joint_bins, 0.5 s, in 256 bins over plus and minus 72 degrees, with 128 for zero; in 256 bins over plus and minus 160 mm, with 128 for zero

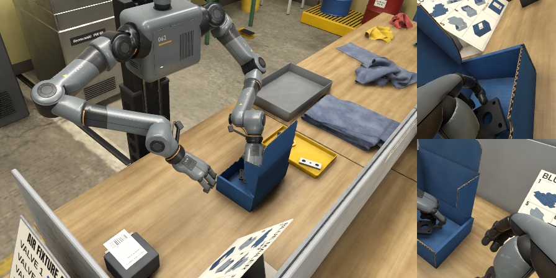R joints 15 78 -33 124 66 -40 39, 519 -227 979, -10 34 -94, 96 27 -1, 53, tips 17 12 123, 27 81 125, 6 81 125, -16 81 121. L joints 33 34 -59 99 30 -51 26, 547 -6 855, 0 -1 -100, -75 66 0, 29, tips 16 -15 110, 27 -77 110, 6 -45 63, -13 -42 57. Torso joints 734. Base. Camera 1058 -769 1804, -53 55 -65, 69 72 5

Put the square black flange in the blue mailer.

128 128 128 128 128 128 128 140 128 128 128 128 128 128 128 128 128 128 128 128 127 125 126 120 126 134 127 36 128 128 128 128 128 128 128 128 128 128 128 128 128 128 128 128
